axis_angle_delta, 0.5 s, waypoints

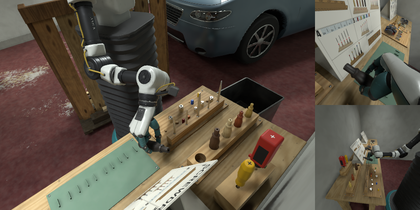R 448 -475 90, 31 -6 -95, -18 -98 0, 18, tips 15 23 124, 16 66 125, 7 44 64, -10 41 57, -22 41 52. Base. Camera 669 -753 598, -41 61 -68, 87 48 -9

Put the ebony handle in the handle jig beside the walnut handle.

position: 5.8 2.1 2.7; rotation: -0.08 -0.88 0.47 20.5; gripper: 0.3; thumb: 0.2 1.9 -0.5; index: 0.3 -1.9 -0.6; middle: 0.0 0.1 -0.1; ring: -0.1 0.2 -0.2; little: 0.0 0.1 -0.1
base: 0.0 0.0 0.0
